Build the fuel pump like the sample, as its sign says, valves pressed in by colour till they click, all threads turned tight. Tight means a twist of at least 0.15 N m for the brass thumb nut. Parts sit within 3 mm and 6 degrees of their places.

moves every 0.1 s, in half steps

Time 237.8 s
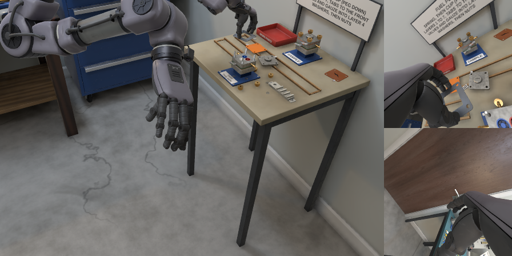C542 R484631388464587466556490417096t515488623i526605624m505606625r484606622l460602603e407604433 L553671579501600501430502429053t514486624i524420625m505417625r488457556l472460551e465596593

L497484468500566500500
L497496466500570500500
L497500466500574500500
L497502466498574500500
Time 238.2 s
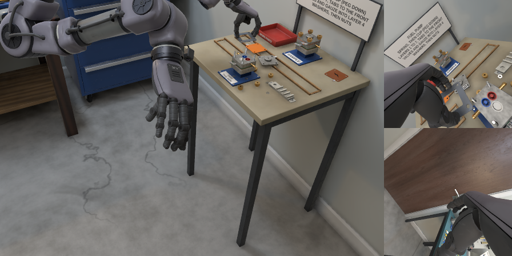C542 R484631388464587466556490417096t515488623i526605624m505606625r484606622l460602603e407604433 L553669571502600501403502477053t514486624i524420625m505417625r488457555l472460550e461591599

L497502466498574500500
L497500464498572500500
L497500464498574500500
L499500466498574500500
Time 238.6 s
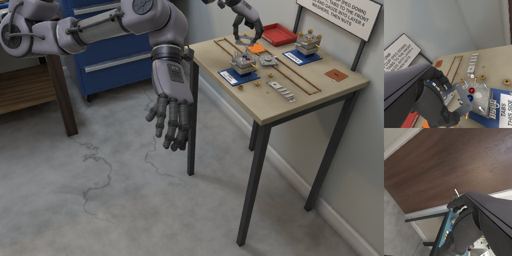C542 R484631388464587466556490417096t515488623i526605624m505606625r484606622l460602603e407604433 L552669563502600500405502530053t514486624i524420625m505417625r488457555l472460550e464586606

L499500466498574500500
L499500464498574500500
L499506466498570500500
L499516468498566500500
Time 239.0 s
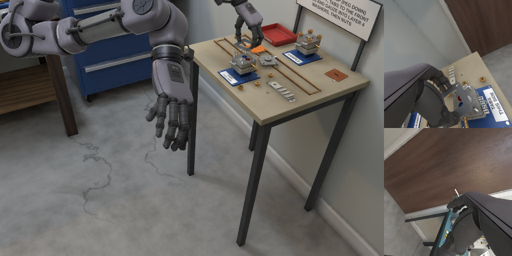C542 R484631388464587466556490417096t515488623i526605624m505606625r484606622l460602603e407604433 L552670557502600499428502569053t514486624i524420625m505417625r488457555l472460550e473585613

L498522472500554502500
L498520480500538502500
L499514490498522502500
hold
